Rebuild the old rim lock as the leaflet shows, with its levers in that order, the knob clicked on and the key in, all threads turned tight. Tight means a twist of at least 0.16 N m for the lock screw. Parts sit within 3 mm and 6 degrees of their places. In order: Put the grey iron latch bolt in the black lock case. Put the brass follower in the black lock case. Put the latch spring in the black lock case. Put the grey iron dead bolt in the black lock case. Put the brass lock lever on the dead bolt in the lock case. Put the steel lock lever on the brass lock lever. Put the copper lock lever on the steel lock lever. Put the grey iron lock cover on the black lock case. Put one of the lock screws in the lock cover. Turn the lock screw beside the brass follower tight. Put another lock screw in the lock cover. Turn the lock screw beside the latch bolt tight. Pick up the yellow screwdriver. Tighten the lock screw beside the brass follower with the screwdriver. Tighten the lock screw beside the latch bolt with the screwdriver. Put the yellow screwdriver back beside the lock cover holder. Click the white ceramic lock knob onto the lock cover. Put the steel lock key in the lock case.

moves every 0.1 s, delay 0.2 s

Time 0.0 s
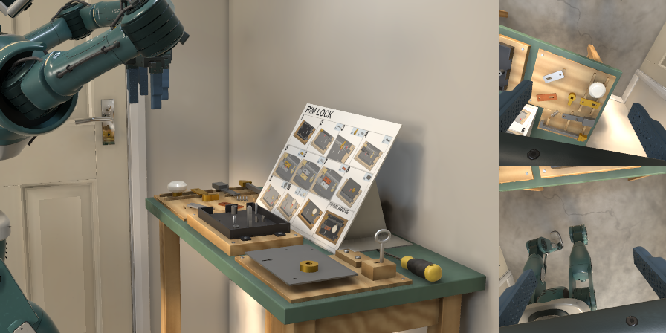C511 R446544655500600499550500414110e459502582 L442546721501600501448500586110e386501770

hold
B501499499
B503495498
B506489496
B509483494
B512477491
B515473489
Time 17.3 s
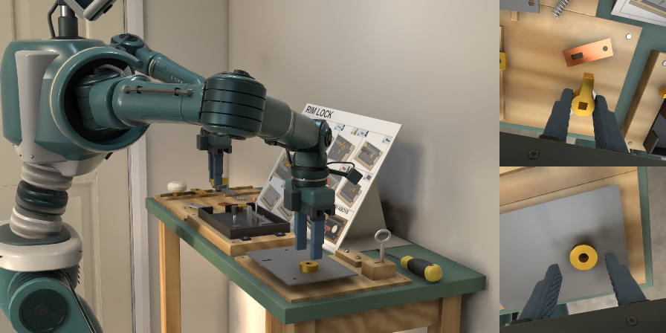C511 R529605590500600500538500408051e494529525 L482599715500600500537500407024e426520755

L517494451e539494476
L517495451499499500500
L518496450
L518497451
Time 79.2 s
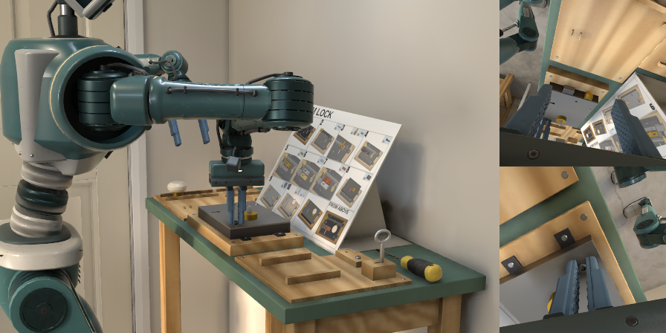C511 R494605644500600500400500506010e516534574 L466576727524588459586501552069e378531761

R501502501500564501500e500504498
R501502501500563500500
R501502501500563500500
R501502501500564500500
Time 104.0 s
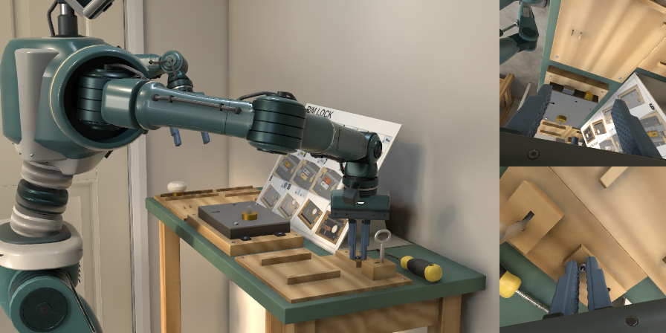C511 R554614610500600500401500513010e511539551 L466576727524588459586501552069e378531761

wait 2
R500492500500496500500
R498482502500490500500
R493477510500479500500
R486480517500468500500
R481485524500462500500
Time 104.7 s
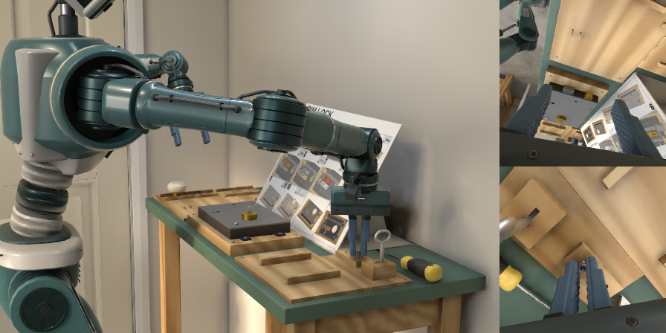C511 R554609611500600500400500503010e511537551 L466576727524588459586501552069e378531761

R477488528500461500500
R474490531500462500500
R474491532500463500500
R472493533500462500500e506494521
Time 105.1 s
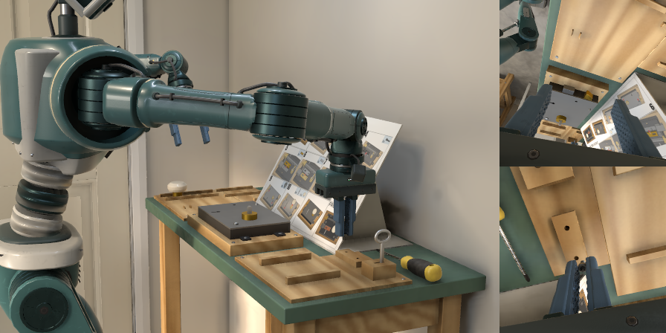C511 R544602623500600500416500446010e513535555 L466576727524588459586501552069e378531761

R471495534500462500500
R471496535500462500500
R471496536500462500500
R471496536500462500500
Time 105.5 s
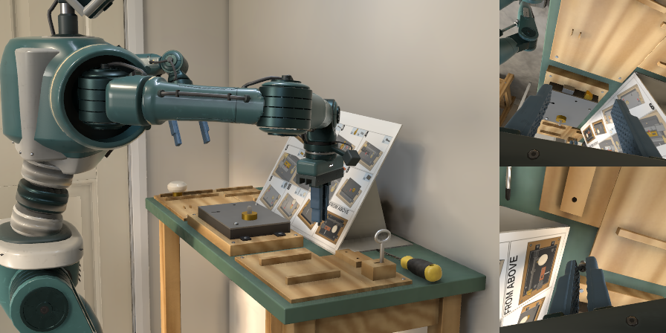C511 R534600636500600500451500413010e515534565 L466576727524588459586501552069e378530761

R471497536501462500500
R471498536501462500500
R470499536500462500500
R470500536500462500500
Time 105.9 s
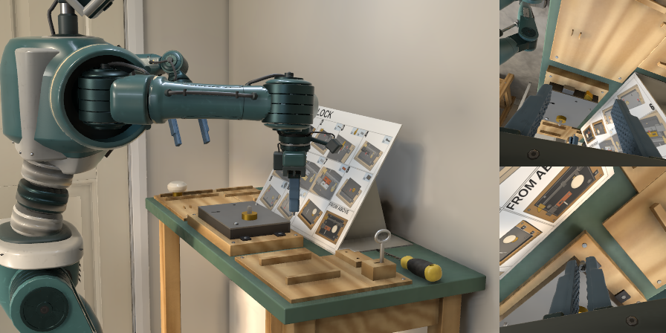C511 R522599651500600500504500400010e517534577 L466576727524588459586501552069e378530761

R471500535500462500500
R472500535501462500500
R472501534501462500500
R473502532501462500500
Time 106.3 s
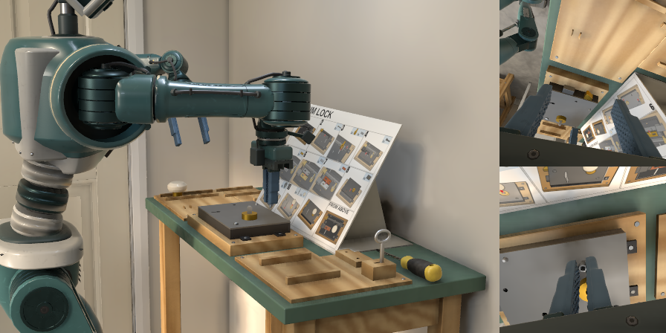C511 R510599666500600500556500417010e516534593 L466576727524588459586501552069e378530761

R474502531500461499500
R477503529500462499500
R479505526501463500500
R484507519501466500500
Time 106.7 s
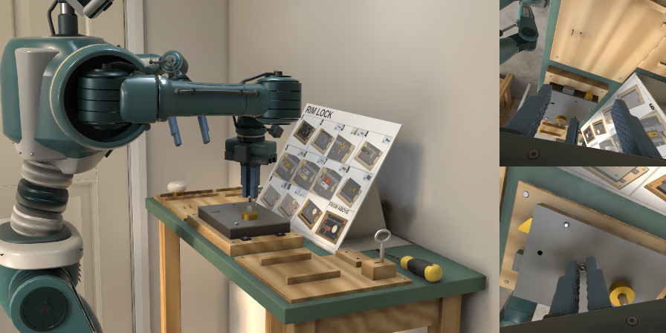C511 R498599681500600500594500466010e512535607 L466576727524588459586501552069e378530761

R490508512501472500500
R496506505500483500500
R499502502
R500500500
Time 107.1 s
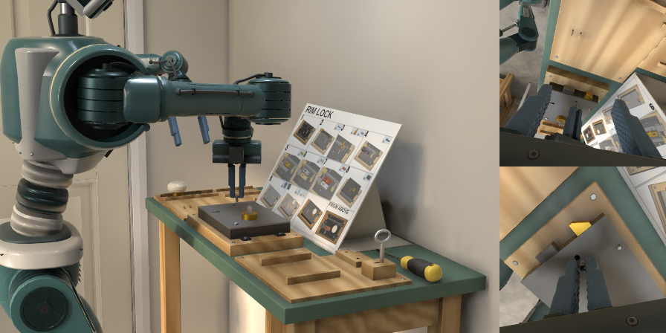C511 R493602687500600500600500503010e509537613 L466576727524588459586501552069e378530761

hold
hold
R499500500
R497500500
R497502501
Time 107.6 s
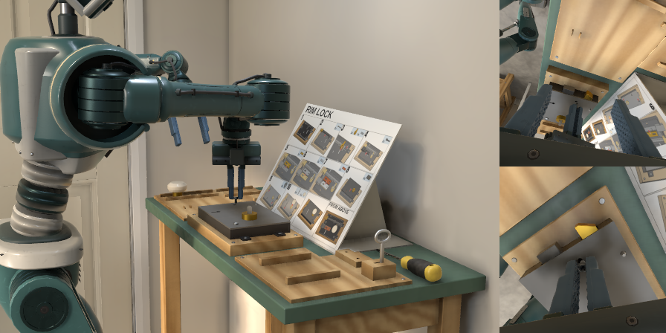C511 R493602687500600500600500505010e509537613 L466576727524588459586501552069e378530761

R499504501
R500506500
R500506500
R500505500
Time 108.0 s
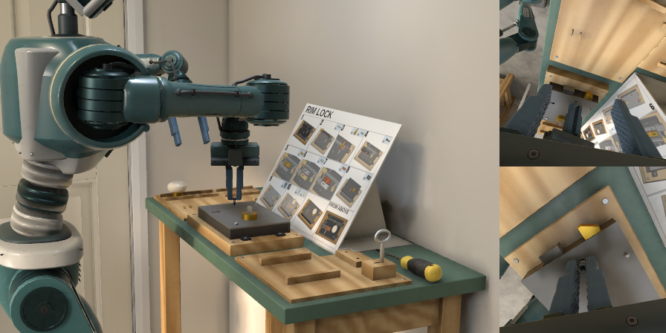C511 R492603687500600500600500505010e509538613 L466576727524588459586501552069e378530761

R500504500
R500503500
hold
hold
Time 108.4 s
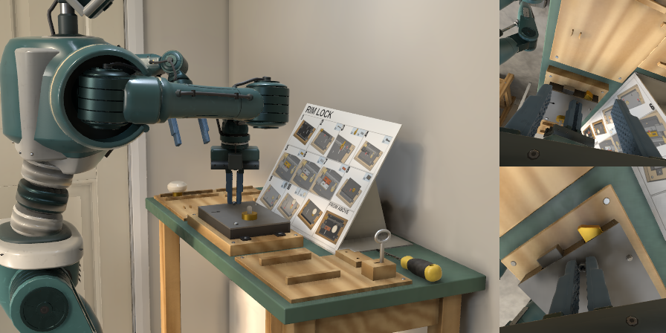C511 R492605687500600500600500505010e508538613 L466576727524588459586500552069e378530761

R500502500500524500500
R501502500500549500500
R501502500500563500500
R500502500499563500500
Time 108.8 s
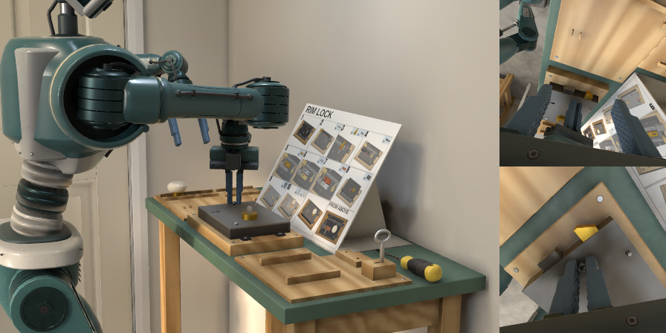C511 R492605687500600500596500472010e509539613 L466576727524588459586501552069e378530761

R500502500499564501500
R500502500500564501500e500501500
R500502500500563501500
R500502500500564500500
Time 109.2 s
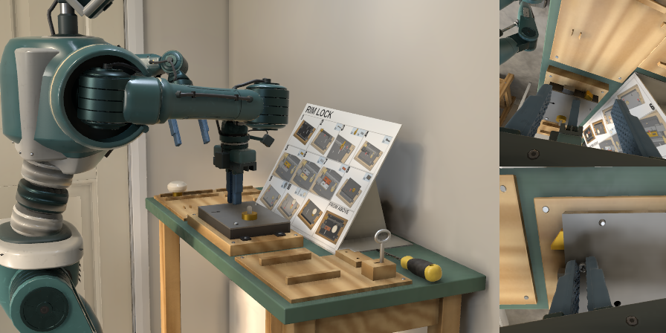C511 R492605687500600500538500408010e508539614 L466576727524588459586501552069e378530761

R500502500500564500500
R500502500500563500500
R500502500500563501500
R500502500500563501500
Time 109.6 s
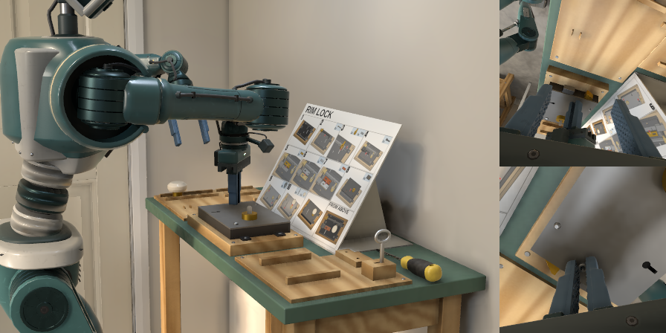C511 R492605687501600500452500412010e508540613 L466576727524588459586501552069e378530761

R500502500500564501500
R500502501500563500500
R500502501500564500500
R500502501500564501500
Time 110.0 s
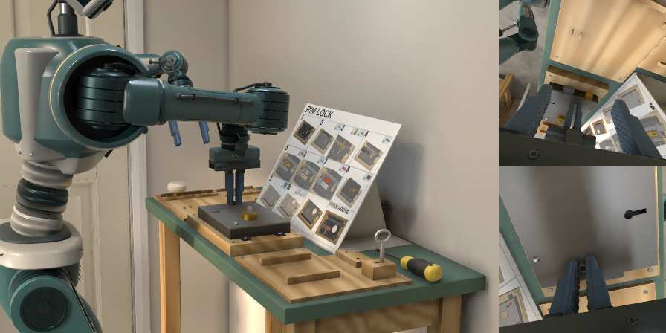C511 R492605687500600500401500483010e508541613 L466576727524588459586500552069e378530761

R500502501500563501500
R500502501500563501500
R501502501500564500500
R501502501500564500500
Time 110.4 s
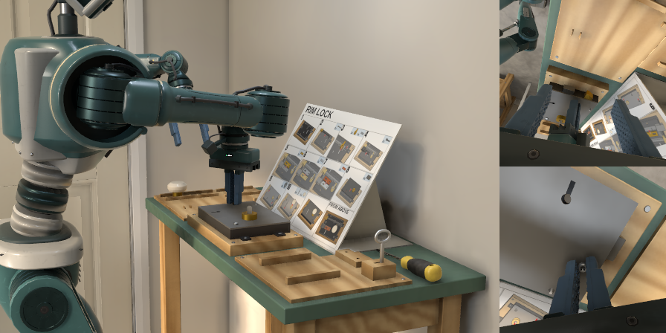C511 R492605687500600500425500567010e508543613 L466576727524588459586500552069e378530761

R501502501500564500500
R501502501500563501500
R501502501500563501500
R501502501500564501500
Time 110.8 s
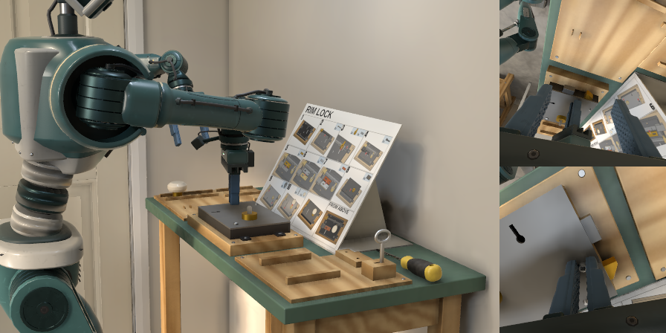C511 R492605687500600500505500600010e508545613 L466576727524588459586500552069e378530761

R501502501500564500500
R502502501500560500510e499504501
R501502500500539501507
R501501500
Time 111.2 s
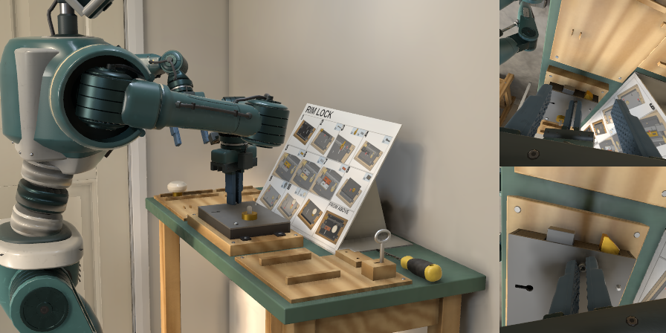C511 R492606687500600500581500559015e508547612 L466576727524588459586501552069e378530761

R500500500500503500500
R500500500500496500500
R500500500500475500500
R500500500500452499500
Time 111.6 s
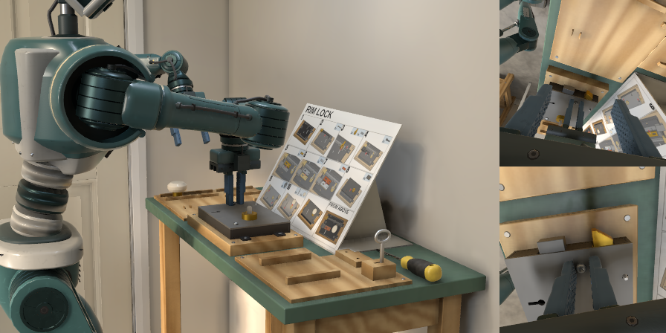C511 R492606687500600501587500549017e508548612 L466576727524588459586501552069e378530761

R500500500500440499500
R499500500500437500500
R500500500500437500500
R500500500500438499500
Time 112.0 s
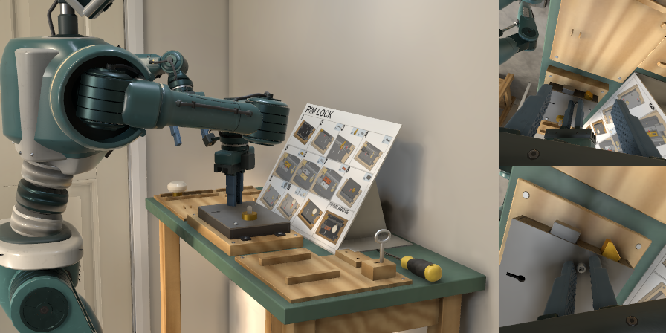C511 R492606687500600500528500596017e508545613 L466576727524588459586501552069e378530761

R500500500501437499500
R499499500501437500500
R500500500500437500500
R500500500500438499500
